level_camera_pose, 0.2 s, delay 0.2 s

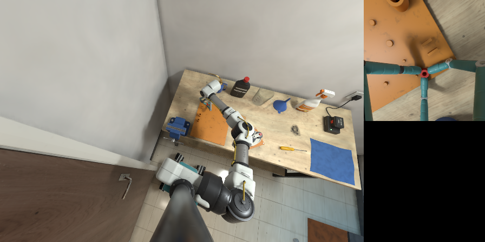R 217 1106 568, 0 100 0, -14 0 99, 14, tips 0 -13 167, 12 7 167, -11 6 167. Base. Camera 1096, 0 93 36, 100 0 0
R554777392500600500486500599014t500500500i500500500m500500500 B500500500

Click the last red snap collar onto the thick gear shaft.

R554774392500600500486500599000t500503499i496498498m503498499
